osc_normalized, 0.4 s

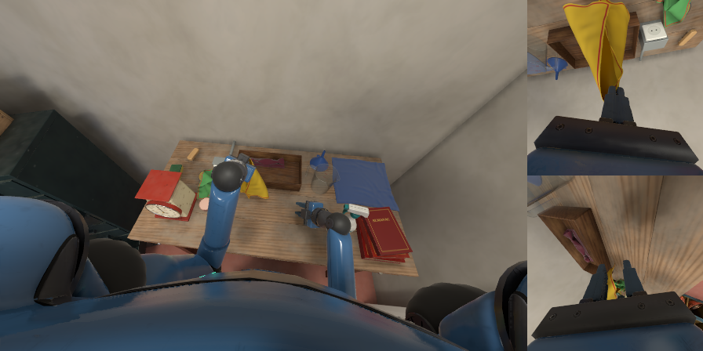R 425 -111 160, 52 43 -74, -82 0 -57, 30. L 487 124 361, 71 0 -70, 24 94 25, 2. Base. Camera 101 8 879, 55 7 -83, 12 -99 0

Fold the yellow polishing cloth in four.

[0.000, 0.000, 0.000, 0.000, 0.000, 0.000, 0.36, -0.010, 0.004, 0.006, -0.264, 0.006, 0.265, 1.00, 0.000, 0.000, 0.000]
